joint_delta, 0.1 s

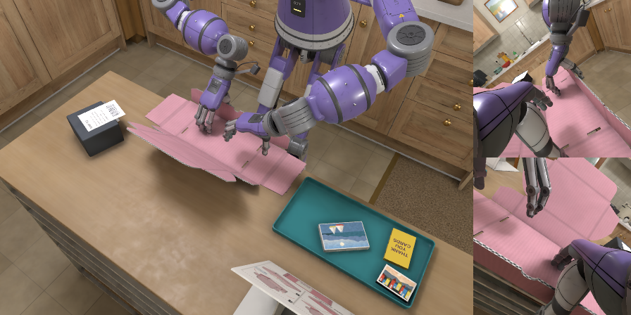R joints 75 30 -85 113 23 -86 85, 448 -30 18, -3 1 -100, 100 -4 -3, 81, tips 14 -2 124, 21 95 126, 3 93 124, -12 97 122. L joints 101 45 -101 80 132 -50 -75, 511 124 76, 2 -13 -99, -3 99 -13, 90, tips 15 5 124, 21 -99 125, 4 -100 125, -12 -100 122. Torso joints 480. Base. Camera 1086 476 864, -51 -35 -79, -56 83 0

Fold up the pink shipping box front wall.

R497498499481519513490503t500501501i500501500m502506502r500500500 L456565559472578483431501t500500500i500501500m500500500r500500500 B500500500
